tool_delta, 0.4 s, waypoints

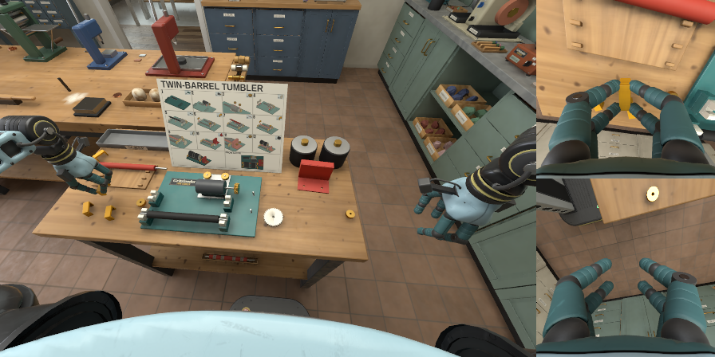R 361 407 173, 0 100 0, 29 0 96, 35, tips 19 -26 131, 19 26 131, -19 26 131, -19 -26 131. L -525 508 337, 0 100 0, 99 0 11, 9, tips 18 11 130, 19 -14 131, -19 -14 131, -19 12 130. Base. Camera 583, 0 81 58, 100 0 0

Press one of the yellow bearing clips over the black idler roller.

R500500500500500500499t500500500i500500500m500500500r500500500 L500501488500500500491t500473483i500543467m500541468r500460469 B500500500
